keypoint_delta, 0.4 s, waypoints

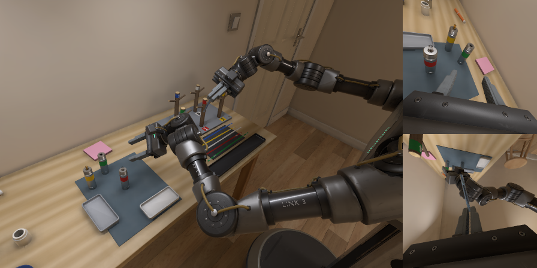R 81 369 666, -61 31 -73, 78 34 -52, 5. L -178 546 552, -83 55 -5, -23 -27 93, 58. Camera 636, 7 63 78, 99 -12 0

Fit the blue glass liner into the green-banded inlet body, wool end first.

R501508507496485499488471498 L456527523497510434524477437
